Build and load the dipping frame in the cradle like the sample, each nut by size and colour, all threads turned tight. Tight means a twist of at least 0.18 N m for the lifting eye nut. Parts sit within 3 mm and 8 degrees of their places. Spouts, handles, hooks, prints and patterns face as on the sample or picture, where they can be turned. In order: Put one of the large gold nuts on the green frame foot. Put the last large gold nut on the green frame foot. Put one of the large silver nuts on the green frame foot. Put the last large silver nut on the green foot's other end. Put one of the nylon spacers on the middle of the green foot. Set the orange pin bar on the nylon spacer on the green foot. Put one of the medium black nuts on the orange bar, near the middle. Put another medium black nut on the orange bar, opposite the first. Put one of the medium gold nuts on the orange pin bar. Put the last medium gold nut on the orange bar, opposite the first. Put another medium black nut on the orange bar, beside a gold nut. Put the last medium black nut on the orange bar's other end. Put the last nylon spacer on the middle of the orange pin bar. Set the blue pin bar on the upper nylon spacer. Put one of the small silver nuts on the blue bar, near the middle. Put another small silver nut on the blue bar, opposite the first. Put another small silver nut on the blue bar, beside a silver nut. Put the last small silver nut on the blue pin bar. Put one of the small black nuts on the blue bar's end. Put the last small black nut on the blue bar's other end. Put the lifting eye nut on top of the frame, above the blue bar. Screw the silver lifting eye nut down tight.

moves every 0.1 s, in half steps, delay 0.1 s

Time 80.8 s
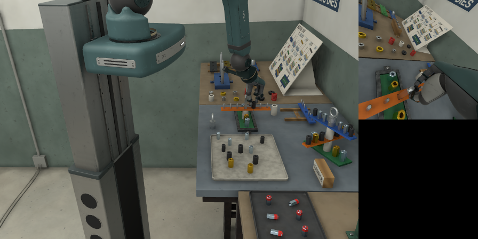C527 R571642566497600504582500557013t515527624i516566625m506545564e533505528

Rm500500506
R499490498m500500504
R500476496t500501500
R496470474500502500500m500500502
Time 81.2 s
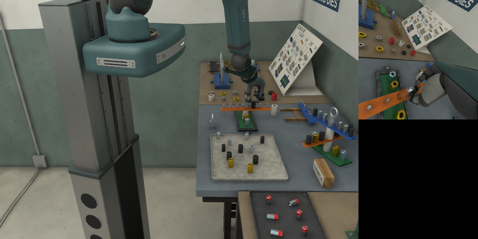C527 R571640565497600504582500557016t515525624i515568626m507544570e532503528

R489476440497506499500m500500502
R484488412497510499500m500500502
R483500399497512499500m500500502
R484512395497514499500
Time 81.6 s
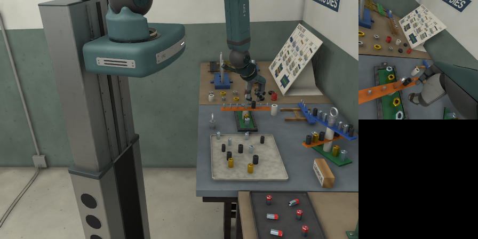C527 R570636555498600504584500554016t515526624i515568626m507544572e534498524

R483516393497514497500m500500502
R483518393495514498500
R485520392496516500500
R485522392496518500500
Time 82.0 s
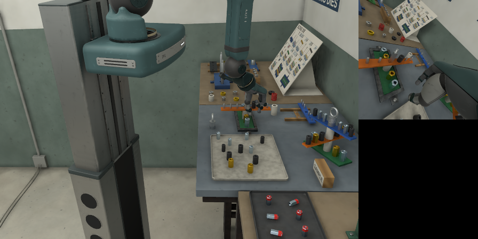C527 R565640531500600501589500545016t515526624i515568626m507544574e541500512

R485522392495518498500
R483520393495518498500m500499500
R483522393496520500500
R485522392496522500500
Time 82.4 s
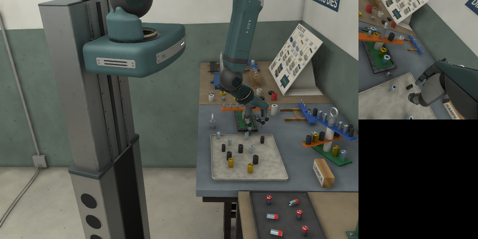C527 R562644510501600499595500532015t515526624i515568626m507544574e548505499

R485522392496524500500
R486518400496522500500
R487514419496518500500
R490510442497514499500
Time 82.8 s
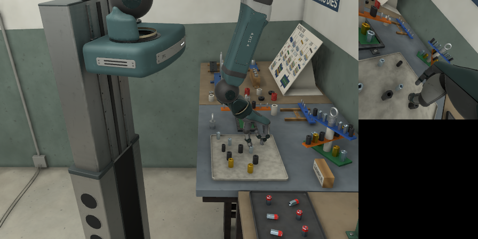C527 R559648489500600496599500517015t515526624i515568626m507543574e552510484

R494508464
R499504481497504499500
R501500491
hold
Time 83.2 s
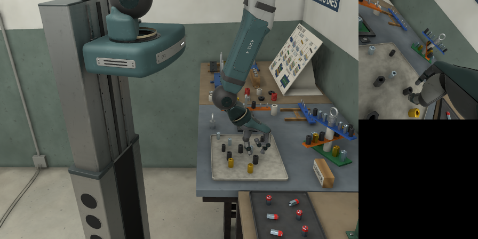C527 R558649483501600495599500512015t515526624i515568626m507543574e552511480

hold
hold
hold
R500516504
R499530509500498500500
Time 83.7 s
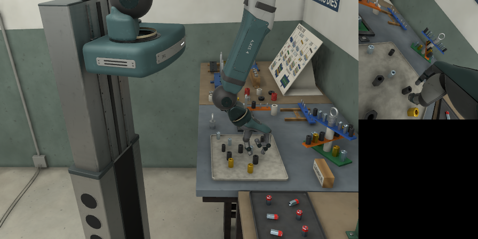C527 R558650483501600495599500512015t515526624i515568626m507543574e552512480

R497532510
R499522507500498500500
R499512503
hold
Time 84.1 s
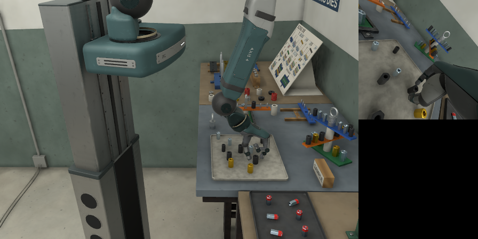C527 R558655484501600495599500513015t515526624i515568626m507543574e553518481

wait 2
Rt500505500i500494500
hold
Rt500505500i500494500
Rt500504500i501493500
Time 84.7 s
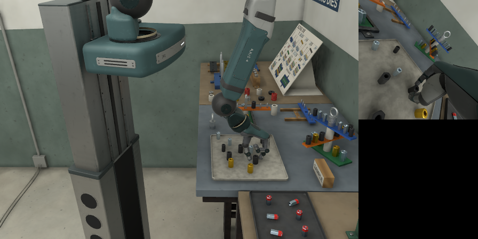C527 R557655484501600495599500513009t515530624i515563626m507543574e553518481

Rt500504500i501493500
Rt500502500i500498499
Rt500504499i500495498
Rt500508497i501492497m500500497
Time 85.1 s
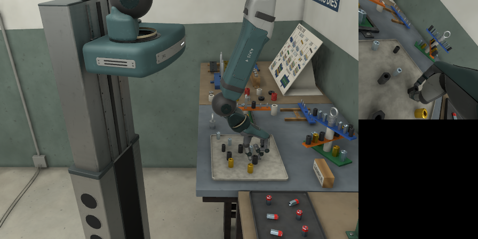C527 R557655484501600495599500513006t515531625i516560626m507543574e553518481

Rt501511496i502489496
Rm500500497
R501490502i502489496m500500497
R500474504500498500500t501511497i502489497m500500497
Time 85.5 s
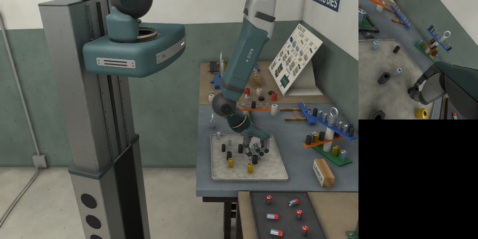C527 R557655484501600495599500513004t515532624i516559625m507543571e553518481

R500458522500494500500m500500497
R498446548500484500500
R497444574500476500500m500500497
R496448592500472500500
